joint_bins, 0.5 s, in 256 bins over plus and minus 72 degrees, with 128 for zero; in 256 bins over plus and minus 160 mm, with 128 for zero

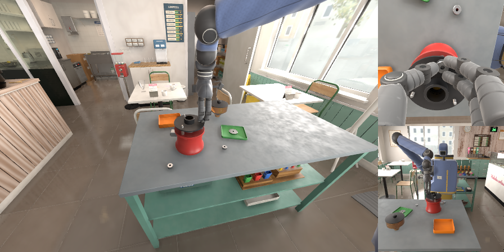R joints 144 28 -128 116 -62 38 -8, 658 -141 1029, 0 0 -100, -100 2 0, 7, tips 0 -16 176, 15 14 178, -15 13 177. Torso joints 502. Camera 142 -15 1336, 82 -10 -57, -12 -99 0

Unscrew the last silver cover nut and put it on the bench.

133 124 120 129 138 130 36 0 128 128 128 128 128 128 128 128 128 128
